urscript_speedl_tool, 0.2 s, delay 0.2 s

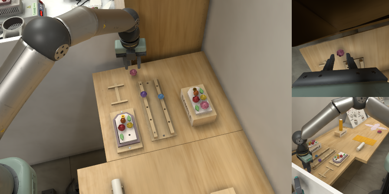R -81 827 732, 0 100 0, 100 0 7, 38. Camera 1684, -3 82 57, 100 4 0

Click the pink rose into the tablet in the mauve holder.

speedl(in_tool([0.000, 0.000, 0.041, 0.00, 0.00, 0.00]), a=5)
rq_move(167)
